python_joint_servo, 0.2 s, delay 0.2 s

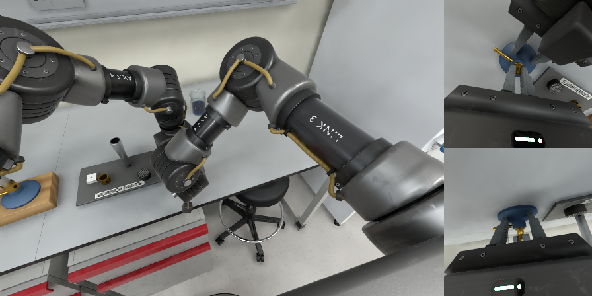R joints 98 -10 -128 105 -66 -45 -156, 548 -5 25, 71 6 -70, -9 100 0, 40. L joints 107 -12 -134 70 -48 30 -160, 581 -4 62, 1 0 -100, -40 92 0, 11. Torso joints 778. Camera 125 -22 576, 65 -18 -73, -27 -96 0
right.servo_j([1.707, -0.174, -2.239, 1.834, -1.157, -0.785, -2.728])
right.gripper.move(0.040)
left.servo_j([1.868, -0.203, -2.342, 1.223, -0.844, 0.531, -2.792])
left.gripper.move(0.011)
torso.move(0.778)

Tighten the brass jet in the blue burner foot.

right.servo_j([1.701, -0.171, -2.243, 1.823, -1.143, -0.781, -2.747])
left.servo_j([1.868, -0.205, -2.351, 1.218, -0.837, 0.538, -2.816])
left.gripper.move(0.024)
